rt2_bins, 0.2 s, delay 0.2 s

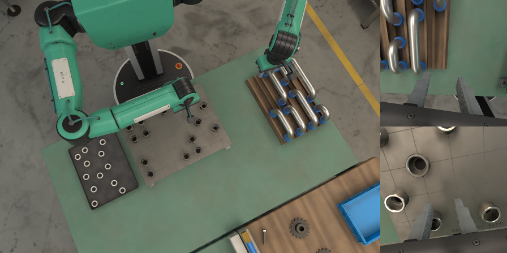R 443 101 970, 0 -1 -100, 14 -99 1, 35. L 435 441 1077, 0 0 -100, 0 -100 0, 42. Base. Camera 784 20 2081, -23 7 -97, 32 95 -1

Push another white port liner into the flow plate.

0 128 90 128 128 128 128 173 128 128 128 128 128 128 158 128 128 128
